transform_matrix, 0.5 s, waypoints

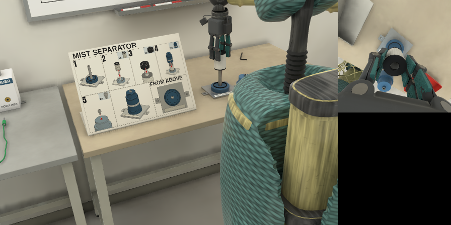R 677 -135 165, 0 -1 -100, 35 -94 1, 45. Base. Camera -585 515 700, 83 -27 -49, -35 -94 -6
matrix: 0.939 0.345 0.001 0.677 0.345 -0.939 -0.007 -0.135 -0.002 0.006 -1.000 0.165; gripper: 0.045
base: 0.000 0.000 0.000

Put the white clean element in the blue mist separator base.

matrix: 0.936 0.352 0.010 0.677 0.352 -0.936 0.000 -0.135 0.009 0.003 -1.000 0.097; gripper: 0.036
